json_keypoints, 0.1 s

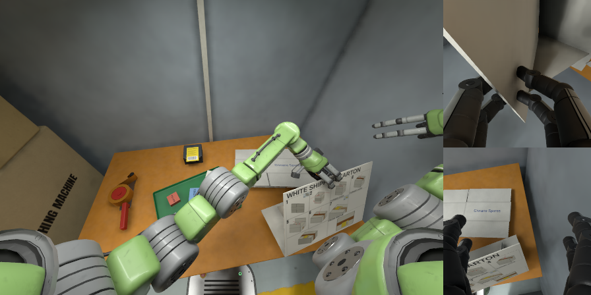R 483 -603 479, 57 0 -82, 0 -100 0, 126, tips 18 -74 147, 18 74 147, -18 74 147, -18 -74 147. L 386 -413 314, -43 -72 -55, 73 8 -67, 0, tips 19 5 146, 18 -8 146, -18 -8 146, -18 6 145. Base. Head 0 48. Camera 114 -6 811, 67 0 -74, 0 -100 0
{"right": {"points": [414.1, -602.7, 577.1, 483.0, -529.5, 478.9, 482.6, -675.6, 478.4], "thumb": [18.5, -73.9, 146.6], "index": [18.4, 73.8, 146.7], "middle": [-18.4, 73.8, 146.7], "ring": [-18.4, -73.8, 146.7]}, "left": {"points": [436.7, -326.6, 380.2, 393.1, -411.9, 307.2, 378.4, -413.5, 320.7], "thumb": [18.5, 5.0, 146.0], "index": [18.4, -8.4, 146.4], "middle": [-18.4, -7.6, 146.2], "ring": [-18.4, 5.9, 145.4]}, "base": [0.0, 0.0, 0.000], "head": [-0.002, 0.837]}

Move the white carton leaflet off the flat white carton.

{"right": {"points": [412.9, -601.5, 578.1, 481.9, -528.4, 479.9, 481.6, -674.5, 479.6], "thumb": [18.5, -73.8, 146.7], "index": [18.4, 73.6, 146.7], "middle": [-18.4, 73.6, 146.7], "ring": [-18.4, -73.6, 146.7]}, "left": {"points": [436.3, -326.1, 381.5, 392.5, -411.7, 309.0, 377.8, -413.3, 322.5], "thumb": [18.4, -9.4, 138.7], "index": [18.4, 14.9, 133.4], "middle": [-18.4, 14.8, 133.4], "ring": [-18.4, -12.8, 135.2]}, "base": [0.1, -0.1, 0.000]}
